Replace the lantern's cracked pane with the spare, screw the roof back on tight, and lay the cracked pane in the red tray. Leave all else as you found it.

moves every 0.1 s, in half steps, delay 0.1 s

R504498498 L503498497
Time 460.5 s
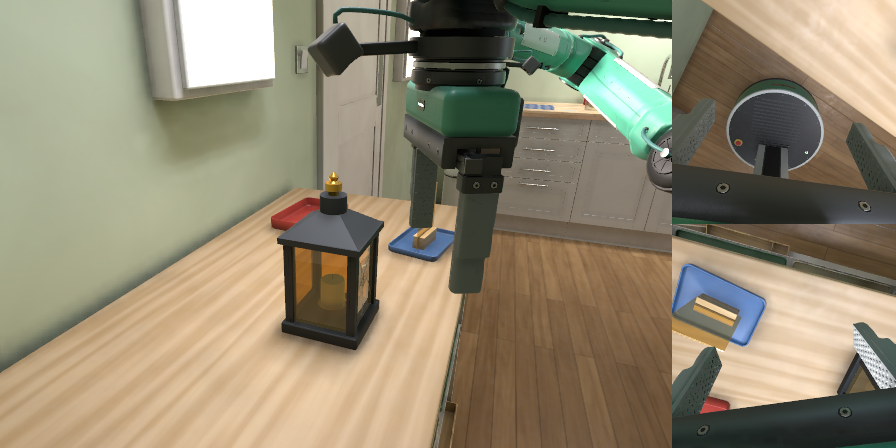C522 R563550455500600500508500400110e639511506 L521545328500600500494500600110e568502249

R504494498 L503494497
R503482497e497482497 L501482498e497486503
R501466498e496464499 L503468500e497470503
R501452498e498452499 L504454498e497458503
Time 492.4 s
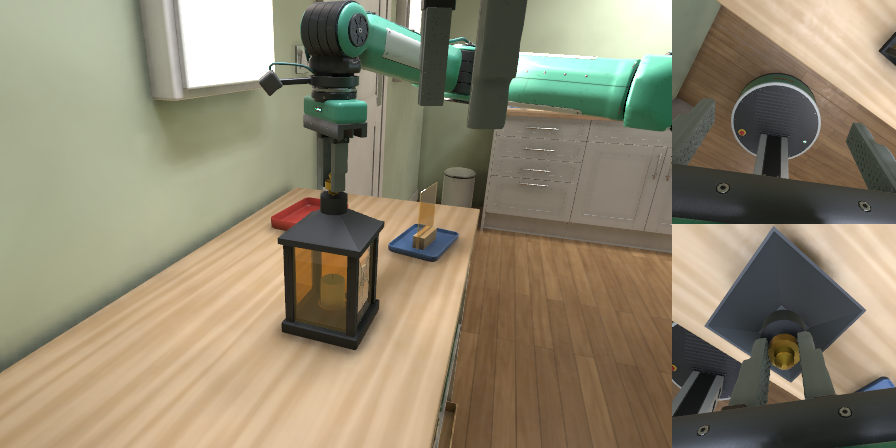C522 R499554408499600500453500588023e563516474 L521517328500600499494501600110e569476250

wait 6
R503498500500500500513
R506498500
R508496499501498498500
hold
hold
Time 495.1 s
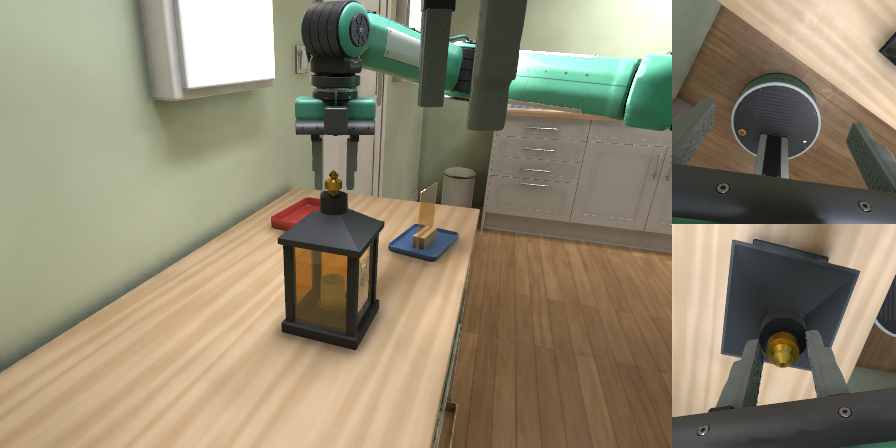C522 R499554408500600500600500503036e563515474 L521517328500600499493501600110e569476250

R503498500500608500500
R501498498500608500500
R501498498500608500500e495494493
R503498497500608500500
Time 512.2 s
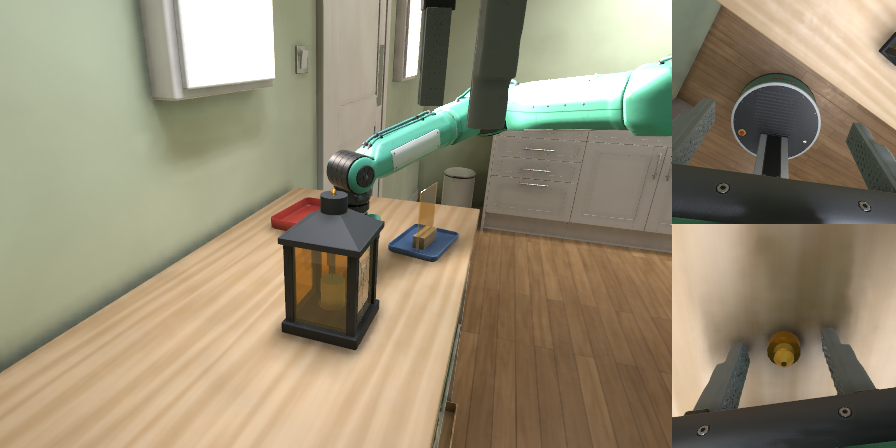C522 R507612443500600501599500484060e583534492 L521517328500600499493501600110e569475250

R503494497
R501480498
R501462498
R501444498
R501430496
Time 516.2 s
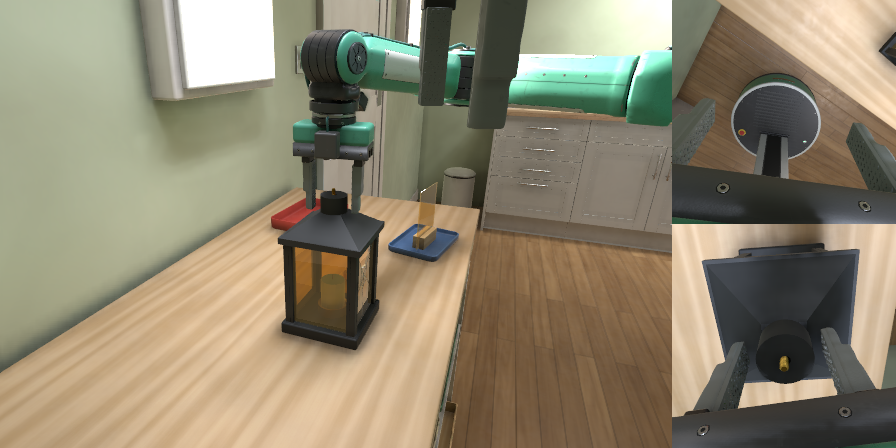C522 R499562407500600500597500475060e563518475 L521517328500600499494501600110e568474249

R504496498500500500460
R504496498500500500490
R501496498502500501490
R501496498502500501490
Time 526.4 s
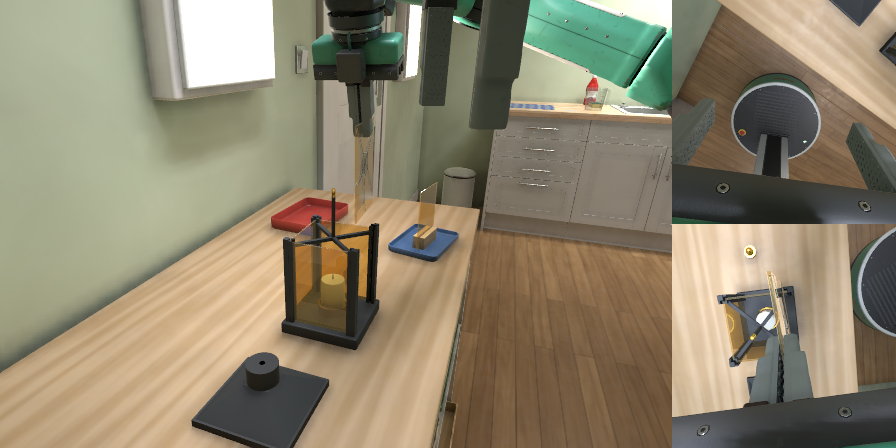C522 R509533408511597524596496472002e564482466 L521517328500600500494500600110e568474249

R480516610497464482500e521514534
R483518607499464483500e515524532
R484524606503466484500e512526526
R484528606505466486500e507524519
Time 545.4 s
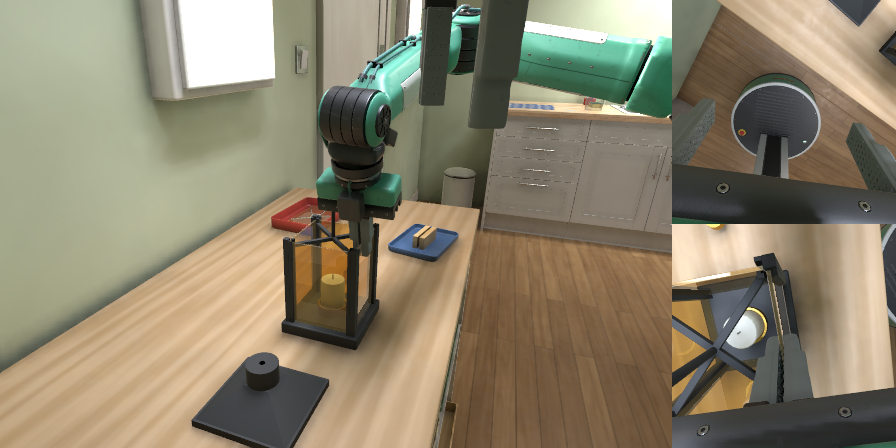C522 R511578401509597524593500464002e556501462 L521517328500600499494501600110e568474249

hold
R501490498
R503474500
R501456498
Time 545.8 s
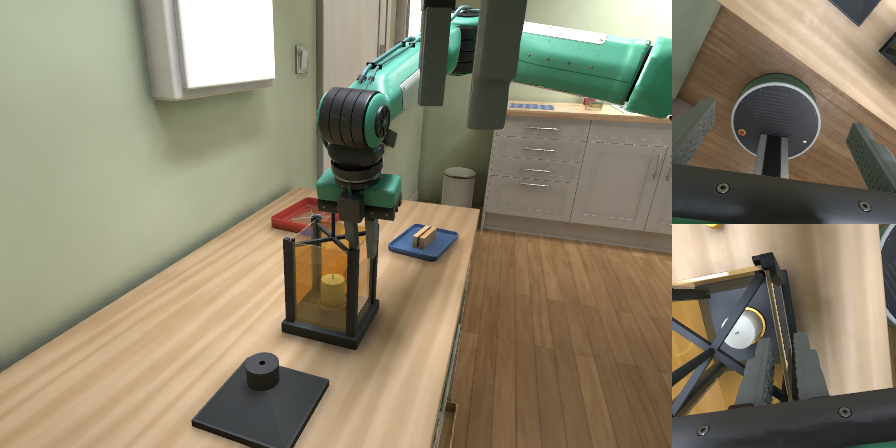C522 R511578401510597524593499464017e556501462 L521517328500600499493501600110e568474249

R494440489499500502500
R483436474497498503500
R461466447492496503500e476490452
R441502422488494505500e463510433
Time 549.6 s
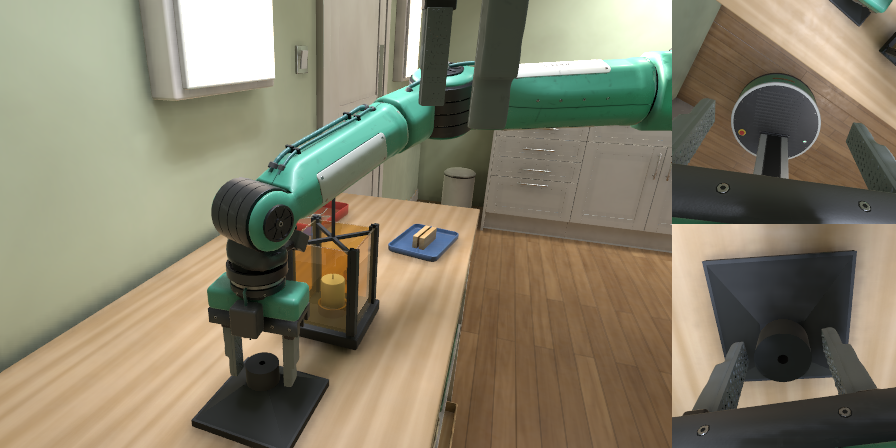C522 R477602359499600500597501475062e542524423 L521517328500600499494501600110e568474249

hold
R503498500
R503498500
hold
R502496501
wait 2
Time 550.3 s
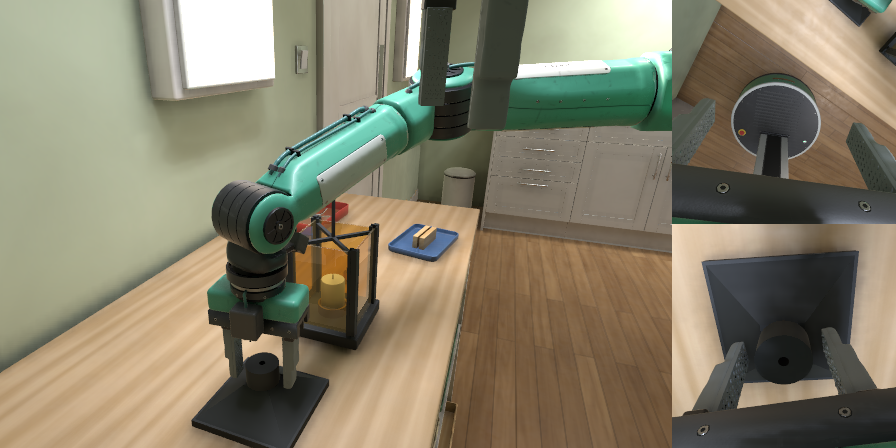C522 R477602359499600500597501475062e542524423 L521517328500600500494500600110e568474249

hold
R503498500500500500460
R503498500500500500460
R503498500500500500460
R503498500500500500490
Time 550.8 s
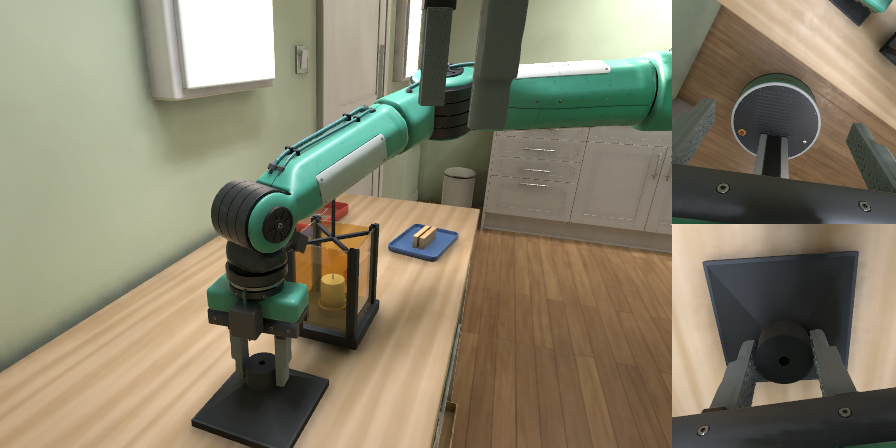C522 R477602360499600500597501475041e542524423 L521517328500600500494501600110e568474249

R503498500500500500490
R503498500500500500490
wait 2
R503488500
R503470500e500484497
R503442505e499468504
R508418512e501458514
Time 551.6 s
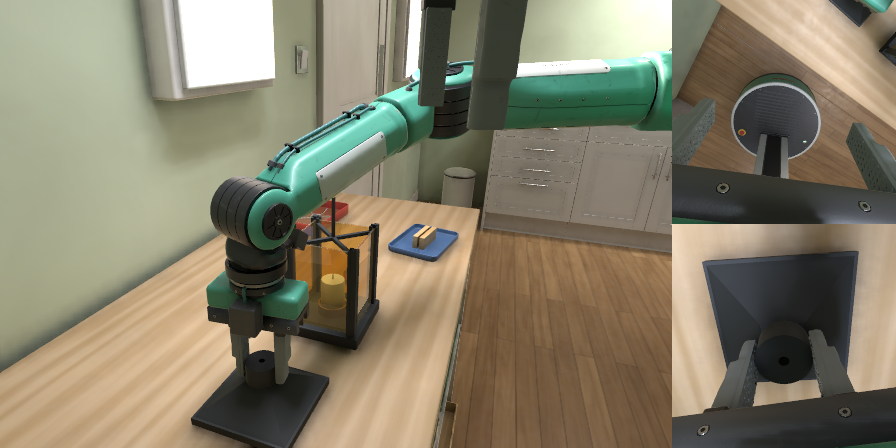C522 R477600359499600500597500475041e542522423 L521517328500600500493501600110e568474249

R513404525e505452531
R518400534e507450538
R520400541e511450545
R523402541e516452546
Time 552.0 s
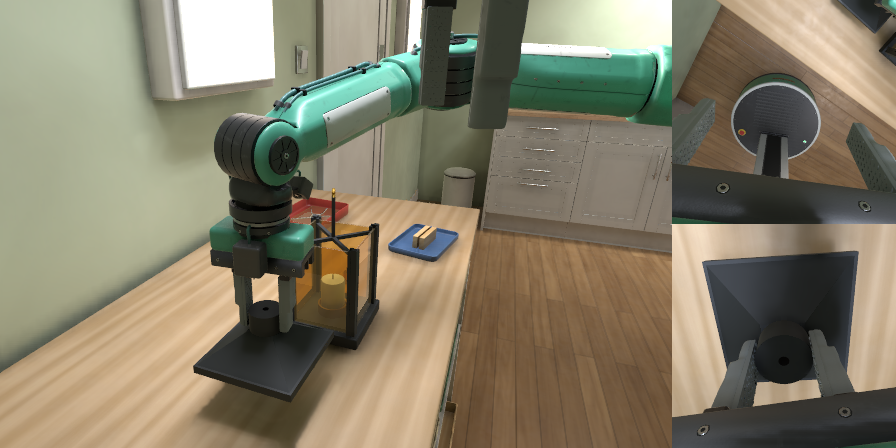C522 R479582364499600500597501475041e543511431 L521517328500600500494500600110e568474249

R523402541e517452541
R521402540e518454537
R521400540e519458536
R523400541e521460534
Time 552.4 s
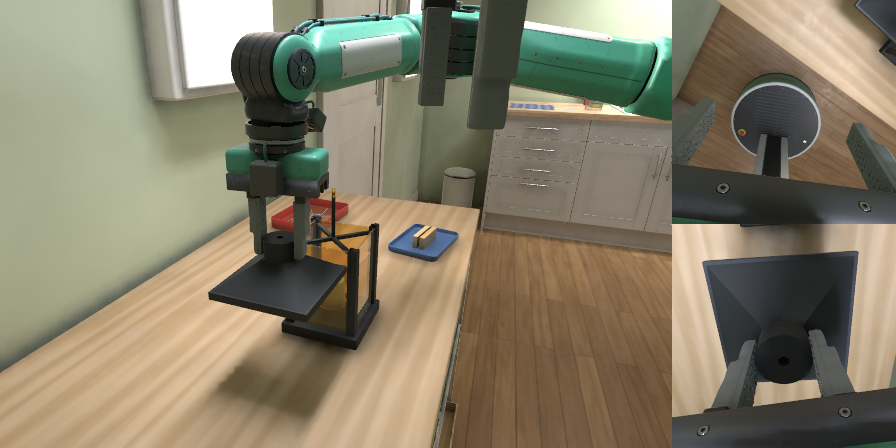C522 R483565372499600500597501475041e547500441 L521517328500600500494501600110e568474249

R524406548e522460535
R528414556e527464542
R533432569e532474555
R540458582e539488568
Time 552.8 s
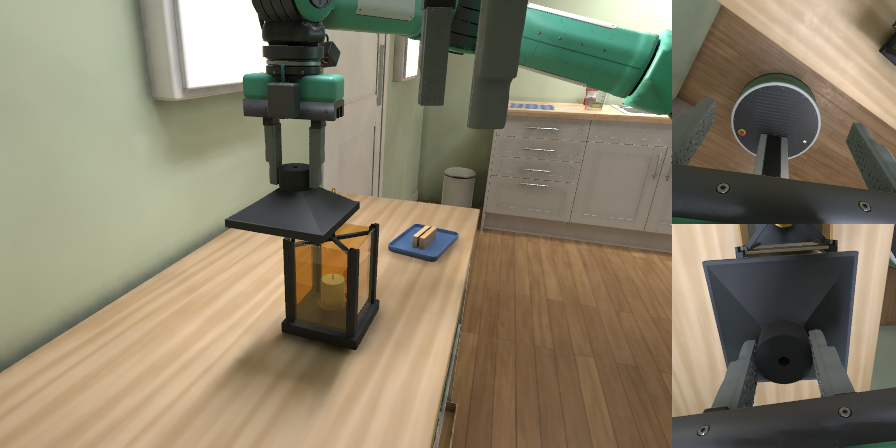C522 R488543383499600500597501475041e553491451 L521517328500600500494500600110e568474249

R543480588e542500574
R544498586e543508572
R536502571
R526502549
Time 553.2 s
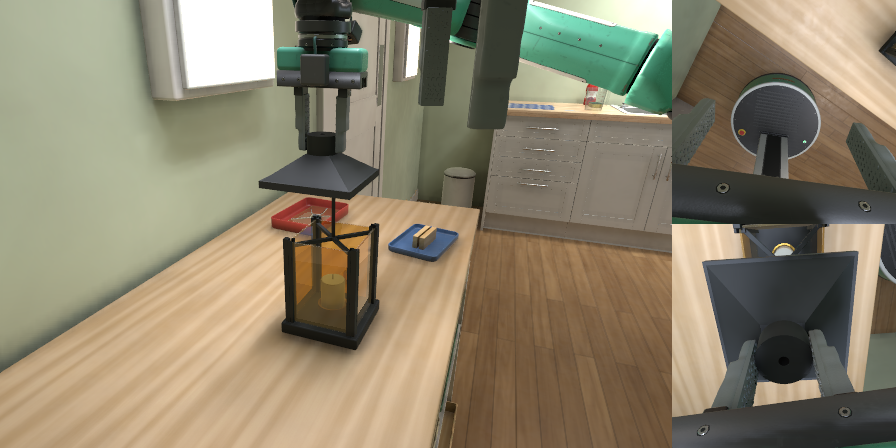C522 R496538401499600500597501475041e562490467 L521517328500600499494501600110e568474249

R516500527
hold
hold
hold
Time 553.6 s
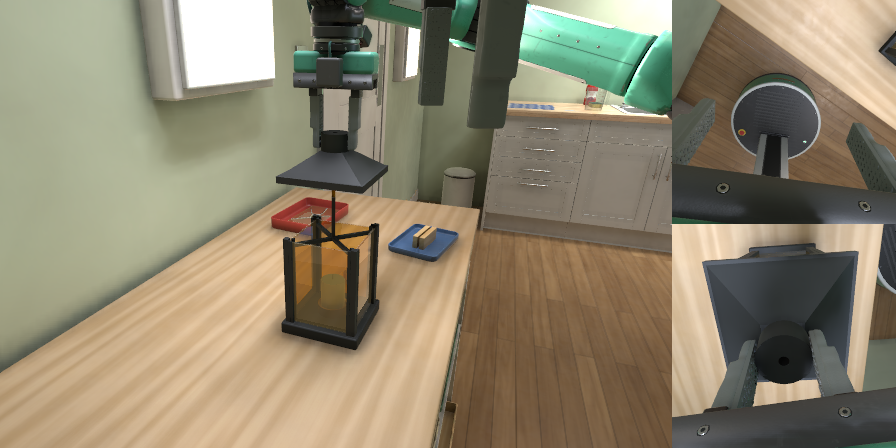C522 R500539408499600500597501475041e566492473 L521517328500600499493501600110e568474249

hold
hold
hold
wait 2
R502516494
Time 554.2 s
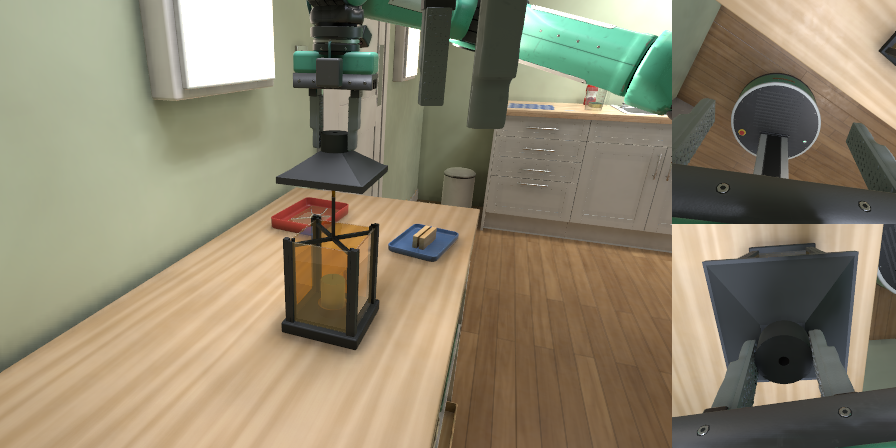C522 R500539408499600500597501475041e566492473 L521517328500600499494501600110e568474249

R502536494
R503554497
R501556498e494520500
R501548498
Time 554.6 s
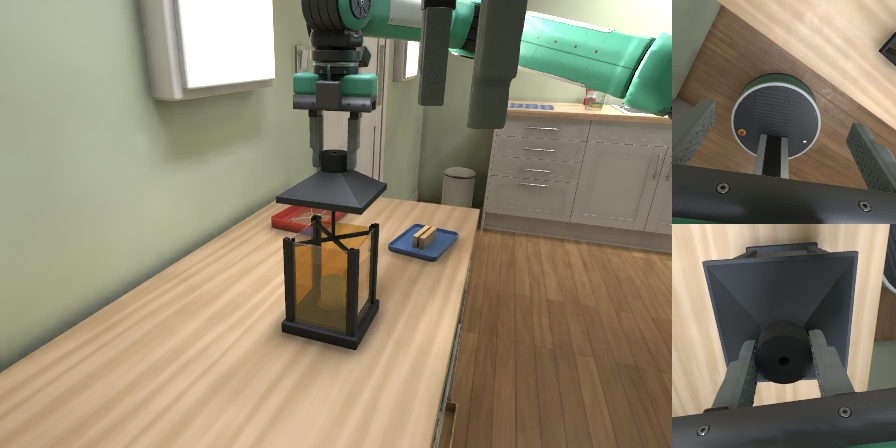C522 R499548408499600500597500475041e566495474 L521517328500600499494501600110e568474249

R503532497
R504526498
R504524498
R504524498
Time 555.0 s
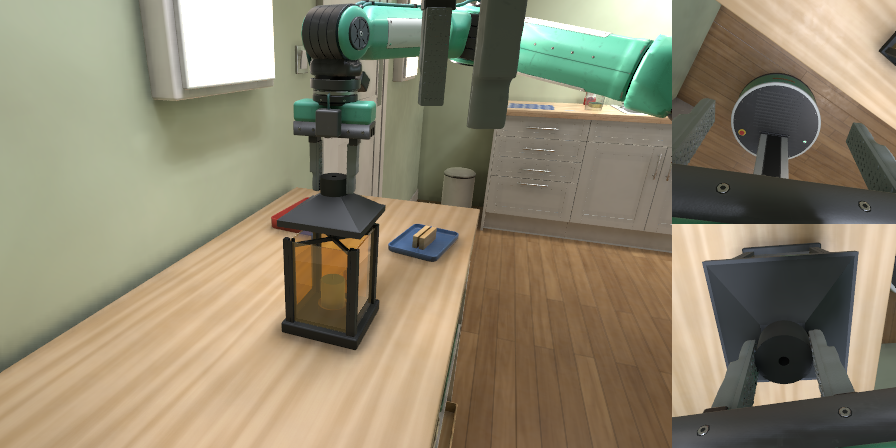C522 R499556408499600500597501475041e565498474 L521517328500600499494501600110e568474249

R503524497
R503522497
R503520497
R504510498
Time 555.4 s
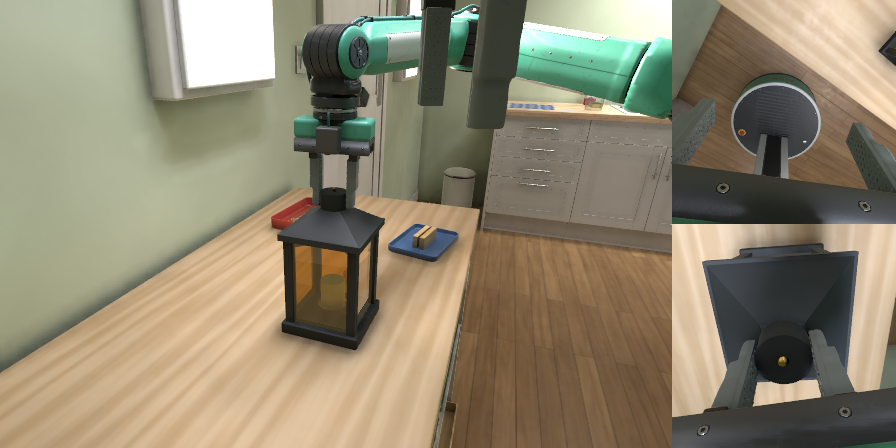C522 R499561407499600500597501475041e565501474 L521517328500600499494501600110e568474249

R504502498
hold
hold
R501496498
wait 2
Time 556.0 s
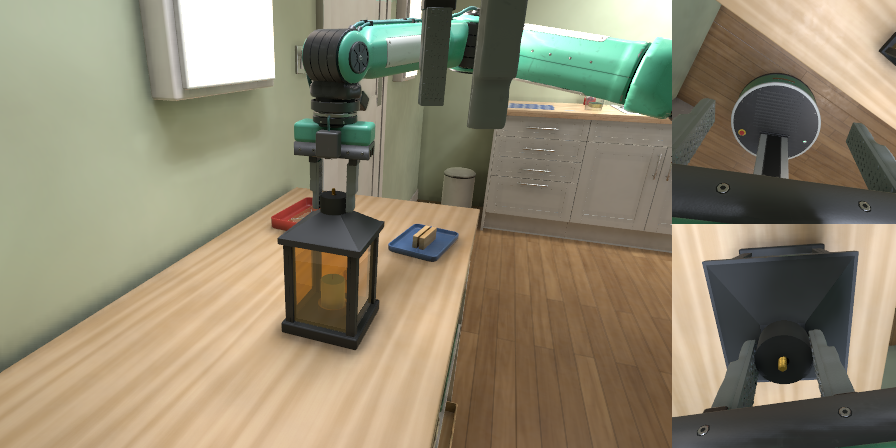C522 R499562407499600500597501475041e564501474 L521517328500600499494501600110e568474249

R504496498
R504498498500500500513
hold
R504500498
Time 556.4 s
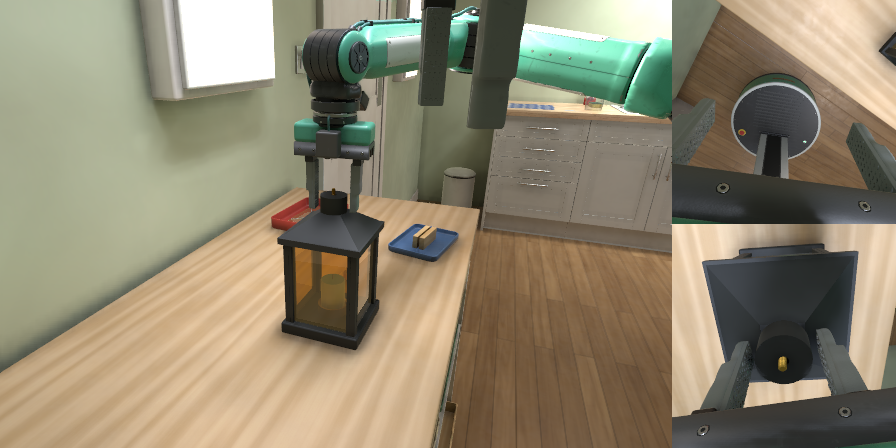C522 R499562407499600500597501475054e565501474 L521517328500600499493501600110e568474249

hold
R501498498
R501484498
R503466497
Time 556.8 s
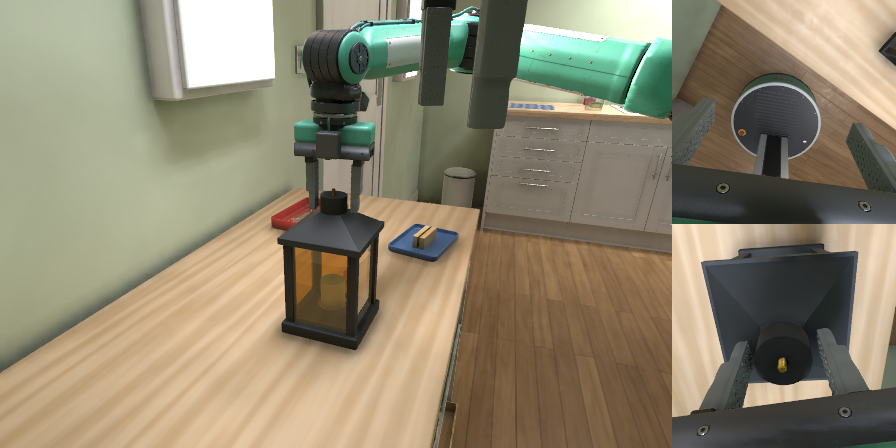C522 R499562407499600500597500475054e565502474 L521517328500600499494501600110e568474249

R504448498
R503438500
R507454519
R511486545500498500500e523496525
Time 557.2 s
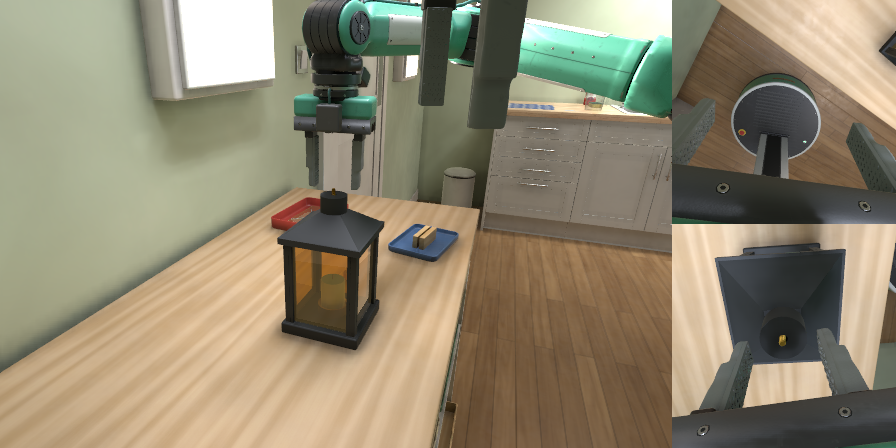C522 R499552408499600500597501475054e565498474 L521517328500600499494501600110e568474249

R517522568500496500500
R519546578
R519566578500496500500
R518574571500496500500
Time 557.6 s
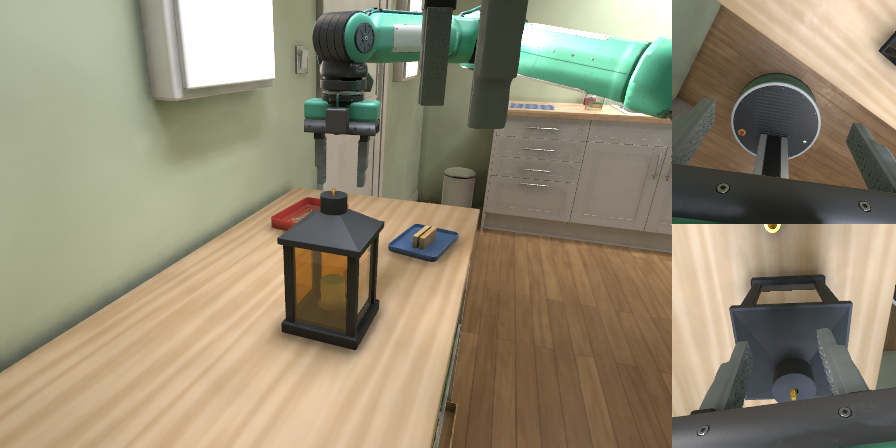C522 R503558422499600499597501477054e572501483 L521517328500600499494501600110e568474249

R517580560501496498500e529530531
R515584553503496500500
R513590543502496501500
R511594536500496500500
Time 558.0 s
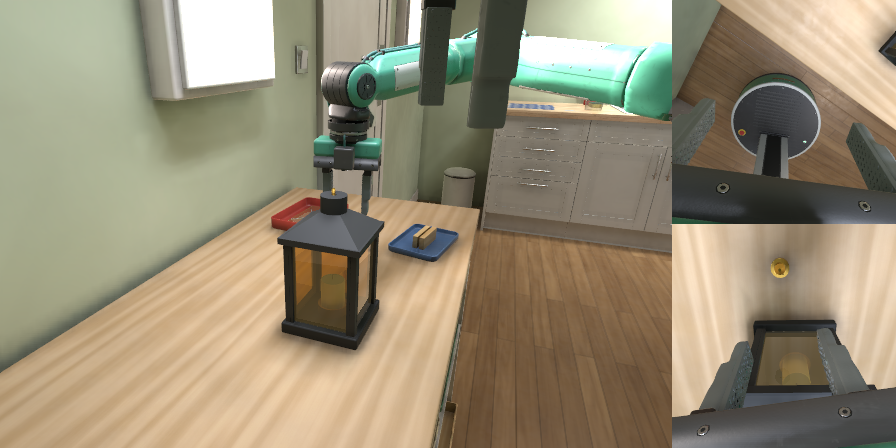C522 R505576435500600500598500480054e579508490 L521517328500600499493501600110e568474249

R509592532500496500500
R509584526500496500500e497528500
R507566519e498516499
R505544512
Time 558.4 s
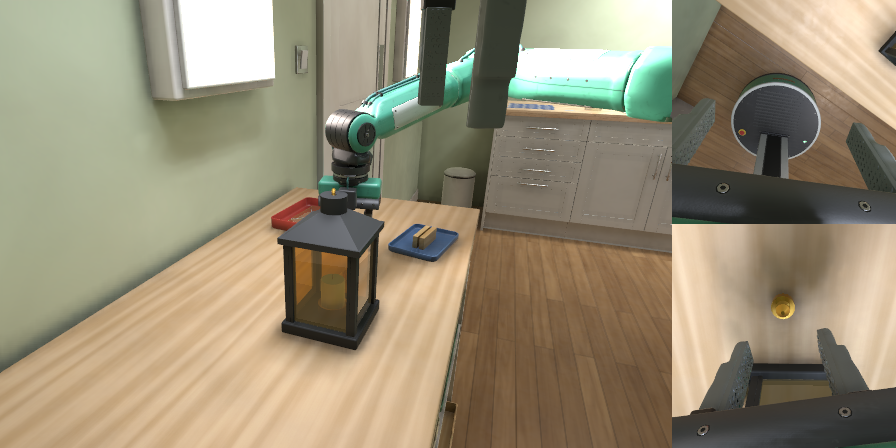C522 R507595441500600499599500483054e581515492 L521517328500600499494501600110e568474249

R505524507
hold
hold
hold
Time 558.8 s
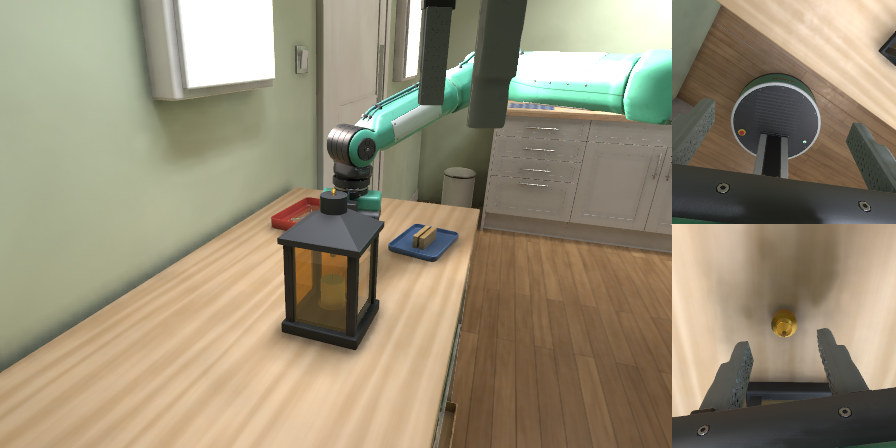C522 R507600443500600499598500483054e582517493 L521517328500600499493501600110e568474249

hold
hold
hold
R500496497
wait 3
R504516501500498500486
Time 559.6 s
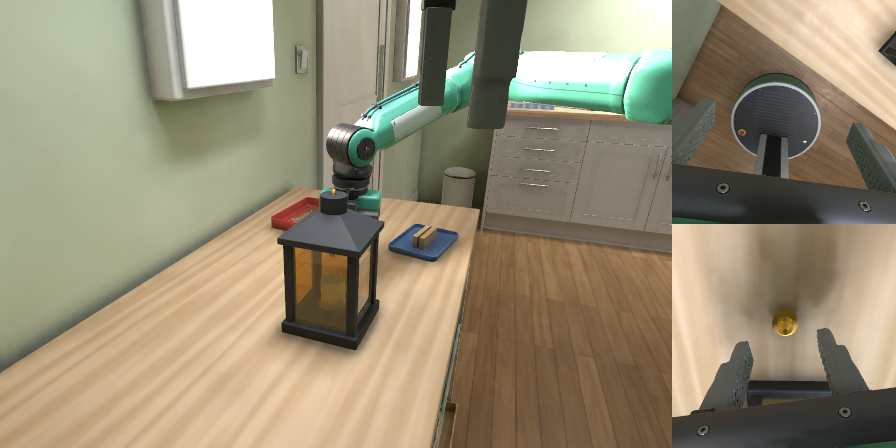C522 R507600443500600499598500483054e581517492 L521517328500600499494501600110e568474249

R506532502
R506542502
R503540500
R504536498
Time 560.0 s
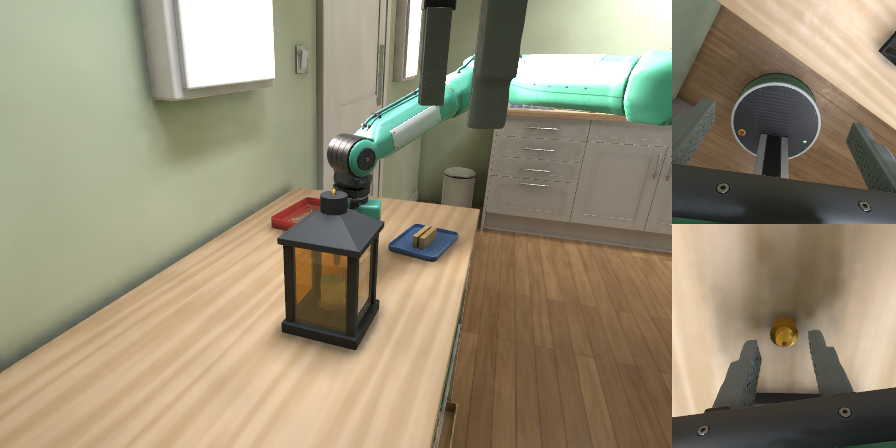C522 R507605444500600499599500484040e581519492 L521517328500600499493501600110e568474249

R503528497502498501500
R503516497
hold
hold
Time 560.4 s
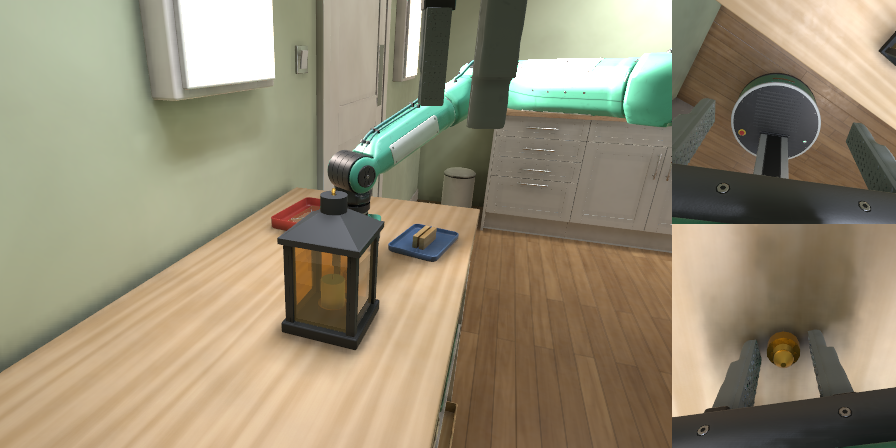C522 R507612443500600500599500484040e580522491 L521517328500600499494501600110e568474249

hold
R503498500500500500460
hold
hold
hold
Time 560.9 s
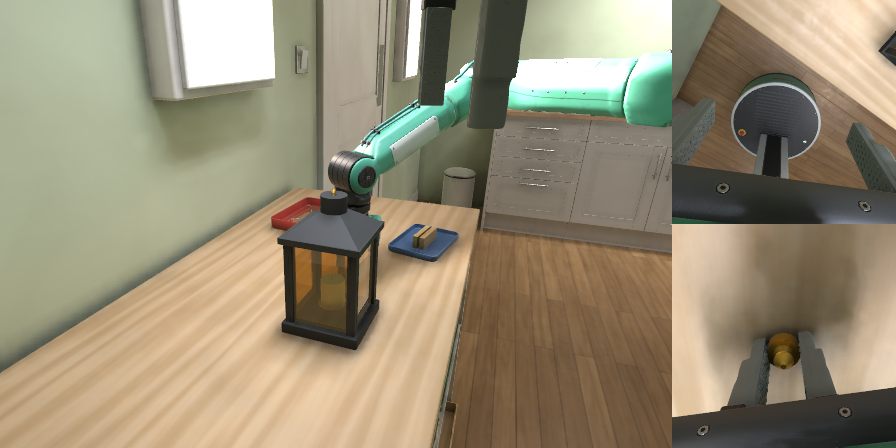C522 R507612444500600500599500484023e580522491 L521517328500600499493501600110e568474249

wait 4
R501486498
R501466498
R501438496500490500500e500474503
R499412492500472500500
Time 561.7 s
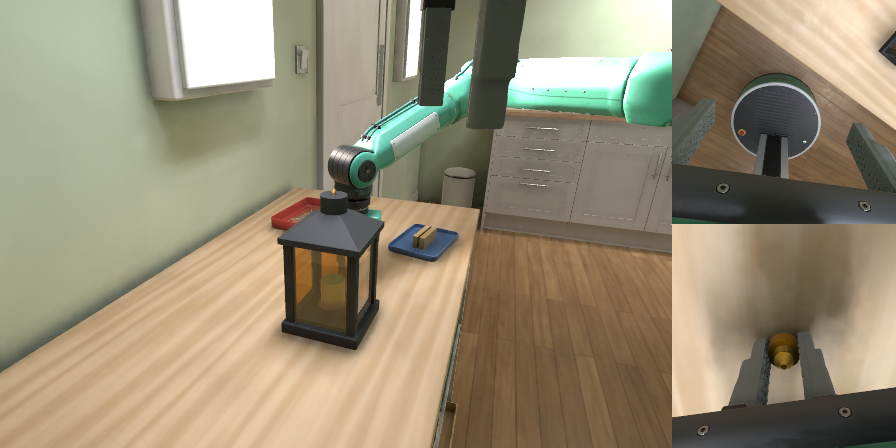C522 R507608444500600500599500485023e580521492 L521517328500600499494501600110e568474249

R499398489501450498500
R501394487501430498500
R500394484500420500500
R499394483500416500500e498464496
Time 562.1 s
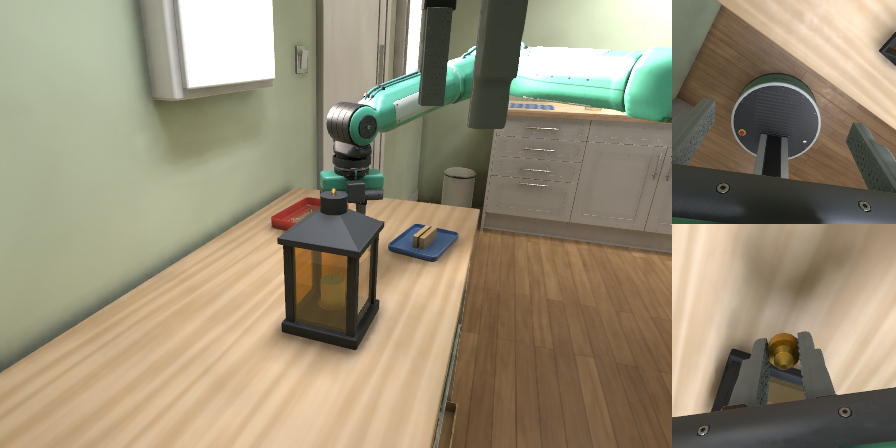C522 R507587442500600500597500526023e582514493 L521517328500600499493501600110e568474249

R497398476500414500500e491462489
R495402469501414498500
R493412457501416498500
R489424445500416500500
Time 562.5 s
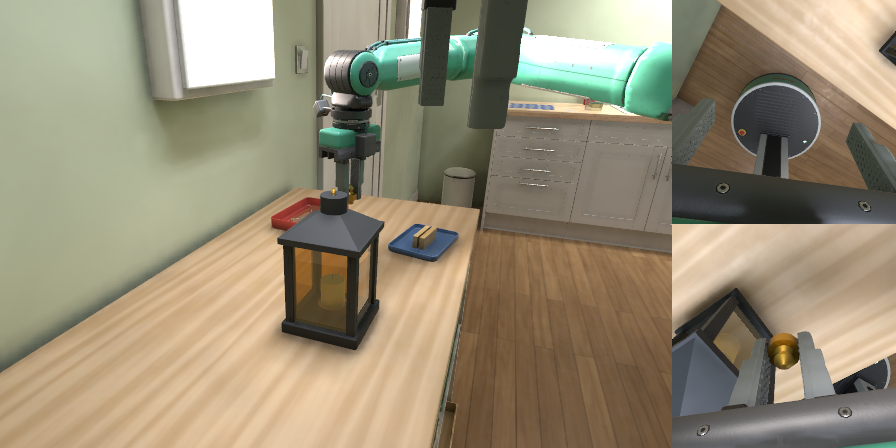C522 R506567437500600501564500577023e582507492 L521517328500600499493501600110e568474249

R487434433500414500500e458474460
R486444419500414500500e450474451
R484450412500418500500e448474444
R484456412500422500500
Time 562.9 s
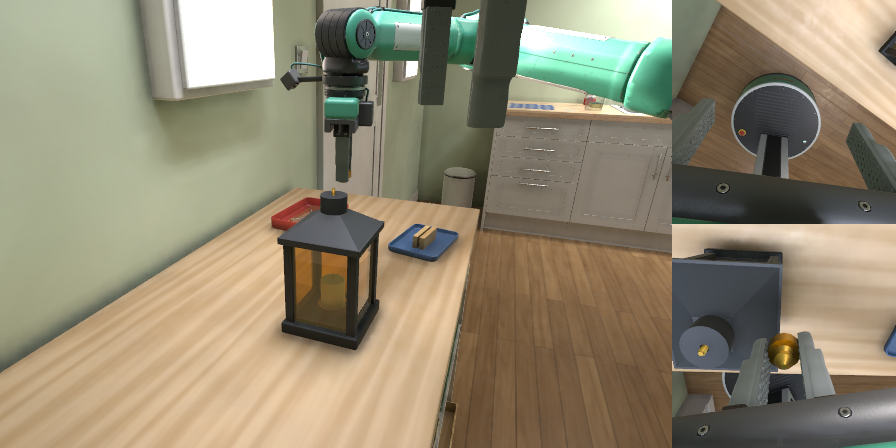C522 R503554422500600501507499600023e574501485 L521517328500600499494501600110e568474249

R485464426500434500500
R491474444498452499500
R496486468498472499500
R501492487499488502500
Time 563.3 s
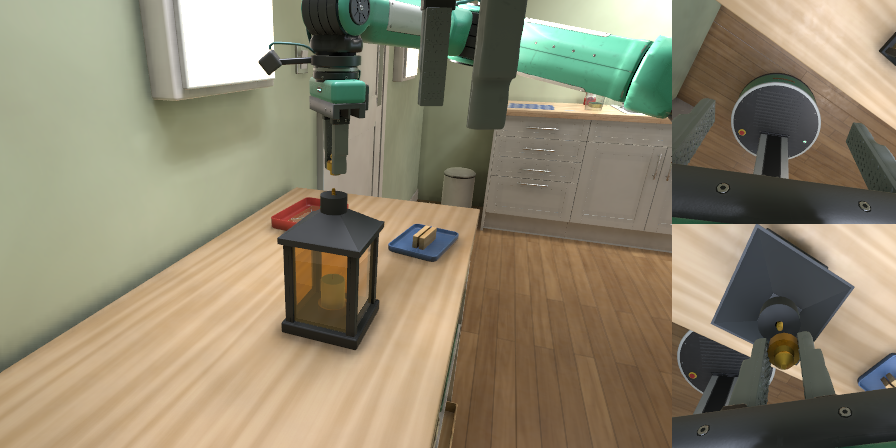C522 R500547408500600500465500593023e565498475 L521517328500600499494501600110e568474249

hold
hold
hold
hold
R503514500
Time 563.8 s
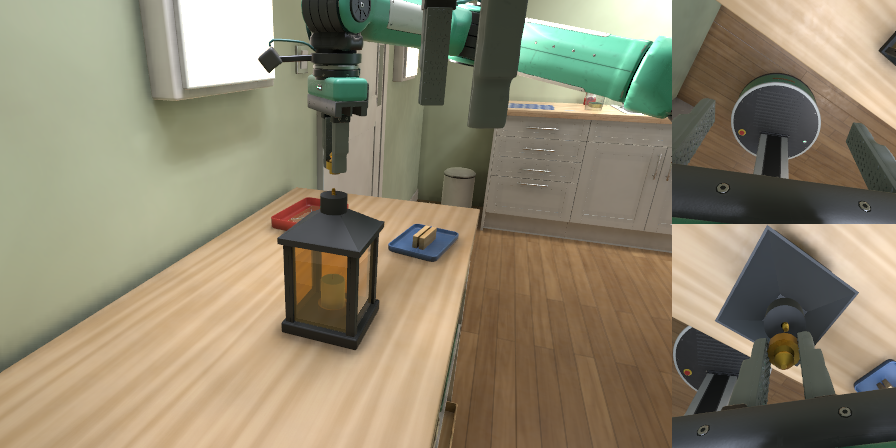C522 R499547407500600500462500592023e565498474 L521517328500600499494501600110e568474249

R502526501
R502528501501500498500
R500522500e494504495
R501518498
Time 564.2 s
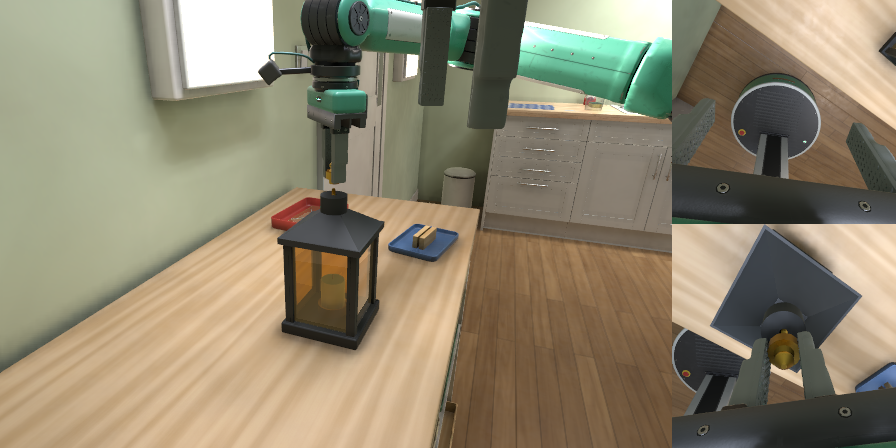C522 R499551408500600500462500592023e565500474 L521517328500600499493501600110e568474249

R504512498500504500500
R504508498500522500500
R504502498500544500500
R503502500500572500500
